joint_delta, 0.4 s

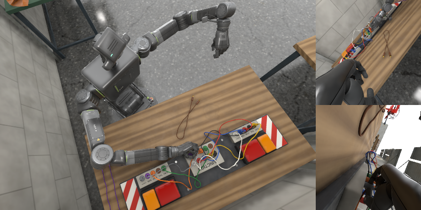R joints 110 28 -124 82 114 14 -87, 713 -42 886, 94 13 -31, -13 99 2, 0, tips 16 40 105, 18 61 107, 6 45 63, -11 43 56, -22 42 51. L joints 85 82 -38 87 110 -98 -33, 418 473 1042, 0 0 -100, -70 71 0, 15, tips 17 -25 106, 17 -68 108, 6 -43 75, -10 -40 66, -21 -39 60. Torso joints 182. Base. Camera 552 -159 1781, -23 21 -95, 76 65 -4

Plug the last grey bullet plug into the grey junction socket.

R496499501497497498502500t500499500i500501500m500500501r500500500l501499501 L501498500499498499500501t500499500i500500500m500500500r500500500l500501500 B500500500
